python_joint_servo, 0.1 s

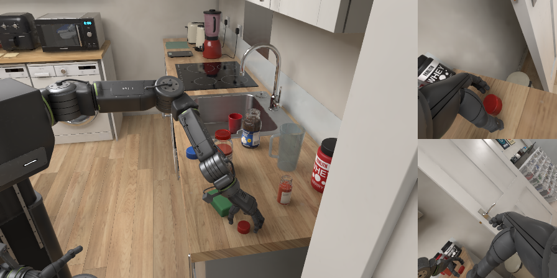R joints 31 50 -72 128 132 38 2, 445 -18 141, 31 95 0, 95 -31 0, 81, tips 13 -15 101, 17 94 101, 4 95 102, -11 95 99, -24 93 82. L joints 89 58 -115 85 54 -41 66, 603 375 21, 1 0 -100, -97 -25 0, 63, tips 13 -1 105, 20 -76 105, 6 -77 105, -8 -34 55, -18 -33 50. Torso joints 791. Camera 875 -180 680, -50 70 -51, 81 58 0
right.servo_j([0.544, 0.871, -1.264, 2.238, 2.297, 0.665, 0.043])
right.gripper.move(0.081)
right.move_thumb(0.013, -0.015, 0.101)
right.move_index(0.017, 0.094, 0.101)
right.move_middle(0.004, 0.095, 0.102)
right.move_ring(-0.011, 0.095, 0.099)
right.move_little(-0.024, 0.093, 0.082)
left.servo_j([1.555, 1.006, -2.015, 1.485, 0.937, -0.710, 1.157])
left.gripper.move(0.063)
left.move_thumb(0.013, -0.001, 0.105)
left.move_index(0.020, -0.076, 0.105)
left.move_middle(0.006, -0.077, 0.105)
left.move_ring(-0.008, -0.034, 0.055)
left.move_little(-0.018, -0.033, 0.050)
torso.move(0.791)

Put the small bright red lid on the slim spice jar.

right.servo_j([0.543, 0.871, -1.264, 2.238, 2.296, 0.664, 0.044])
right.move_thumb(0.013, -0.016, 0.101)
right.move_ring(-0.011, 0.096, 0.099)
right.move_little(-0.024, 0.093, 0.083)
left.servo_j([1.539, 1.000, -2.014, 1.473, 0.924, -0.697, 1.169])
left.gripper.move(0.058)
left.move_thumb(0.013, -0.002, 0.105)
left.move_index(0.020, -0.075, 0.105)
left.move_middle(0.006, -0.076, 0.105)
left.move_little(-0.017, -0.033, 0.049)
